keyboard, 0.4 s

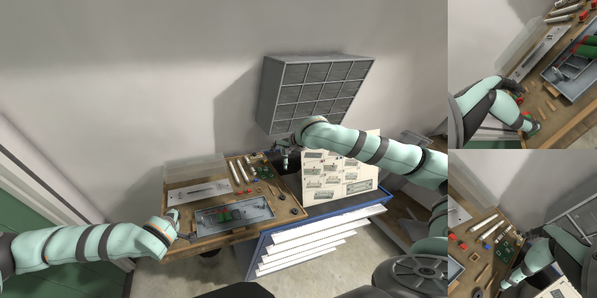R 214 393 437, 0 100 0, -24 0 97, 81, tips 13 -10 103, 20 89 104, 5 90 105. L -163 539 238, 1 100 1, 24 1 -97, 60, tips 13 -3 105, 20 -75 105, 6 -75 105. Base. Head -14 38. Camera 1581, 0 62 78, 100 0 0

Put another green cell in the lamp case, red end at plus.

L> a28 f12 s12
